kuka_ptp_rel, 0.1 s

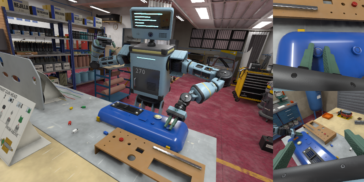R joints 59 61 4 135 -78 71 10, 345 -220 452, 57 77 -29, 81 -58 5, 110. L joints 75 80 -97 121 14 -31 -109, 460 358 40, 76 -18 -62, -24 -97 -1, 21. Torso joints 508. Base. Camera 1153 510 479, -83 -46 -33, -50 86 8

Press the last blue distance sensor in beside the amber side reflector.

R: PTP_REL {A1 -0.07, A2 0.00, A3 0.04, A4 0.01, A5 0.00, A6 0.00, A7 -0.02}
L: GRIP(0.1)
